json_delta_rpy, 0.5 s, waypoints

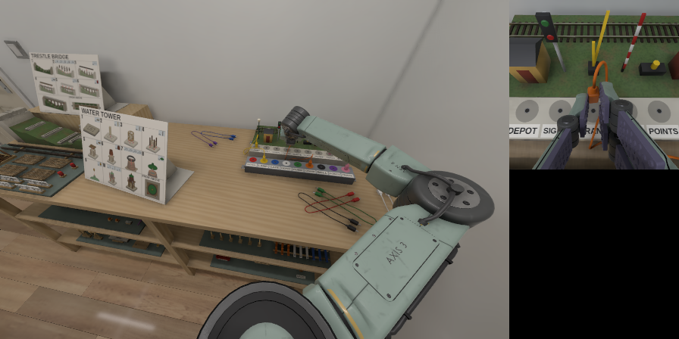R 908 -41 111, 71 -1 -71, -1 -100 0, 11. Base. Camera 238 13 532, 72 11 -68, 15 -99 0

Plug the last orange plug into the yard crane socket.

{"arm": {"position": {"x": -2.5, "y": -0.5, "z": -19.1}, "rotation": {"roll": 0.0, "pitch": 0.1, "yaw": 0.0}, "grip": 0.00}, "base": {"forward": -0.1, "left": -0.1, "turn_left": 0.0}}
